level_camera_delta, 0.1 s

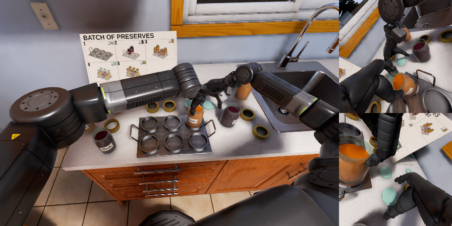R 187 531 521, 0 100 0, -77 0 64, 95, tips 15 -8 124, 24 101 126, 6 102 125, -10 40 67, -22 39 60. L 104 457 414, 0 100 0, -50 0 -87, 49, tips 16 -15 124, 24 -79 126, 6 -78 125, -10 -42 56, -22 -42 51. Base. Head -20 50. Camera 565, 0 77 64, 100 0 0

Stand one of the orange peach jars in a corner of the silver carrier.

R500500500500500500501t500499500i500502500m500500500r500500500l500500499 L501510500500500500485t503465491i498519497m500518495r500500500l500500500 B500500500
